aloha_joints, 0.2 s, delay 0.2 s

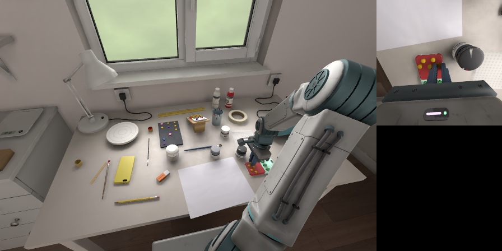R joints 57 29 25 121 -22 34 73, 401 -249 771, 0 0 -100, 100 -1 0, 10. Torso joints 403. Base. Head -11 42. Camera 5 134 1421, 72 -14 -67, -20 -98 0
[0.990, 0.514, 0.428, 2.116, -0.375, 0.588, 1.282, 0.09, 0.403, 0.000, 0.000, 0.000, -0.197, 0.740]

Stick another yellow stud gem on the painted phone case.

[0.985, 0.521, 0.421, 2.119, -0.380, 0.577, 1.287, 0.04, 0.403, 0.000, 0.000, 0.000, -0.197, 0.740]
